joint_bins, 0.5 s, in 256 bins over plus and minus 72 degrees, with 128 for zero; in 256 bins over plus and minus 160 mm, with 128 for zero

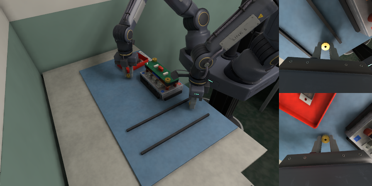R joints 5 42 13 91 -35 56 -18, 517 -192 33, 0 0 -100, -70 72 0, 22. L joints -18 30 -7 117 -26 40 -13, 392 146 32, 0 0 -100, -71 -70 0, 22. Torso joints 453. Base. Camera 804 458 551, -34 -65 -68, -85 52 -6

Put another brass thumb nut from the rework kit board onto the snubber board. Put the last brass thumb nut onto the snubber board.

135 116 149 134 123 142 54 0 98 121 110 120 146 145 207 0 128 128 128 128
